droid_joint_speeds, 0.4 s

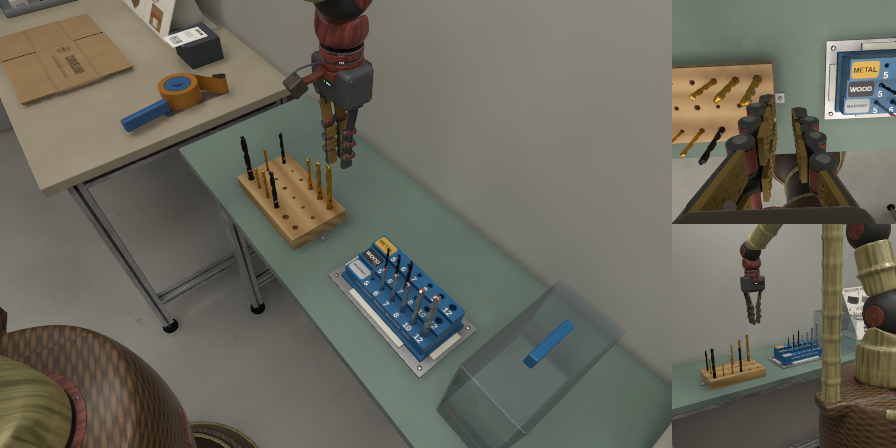R joints -24 18 21 85 0 56 11, 594 246 1076, 0 -1 -100, 23 -97 1, 14. Torso joints 261. Camera 360 -275 1576, 25 59 -77, 92 -40 -1

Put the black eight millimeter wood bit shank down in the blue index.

[-0.35, 0.17, -0.05, -0.20, 0.00, 0.08, 0.35, 0.89, 0.000]
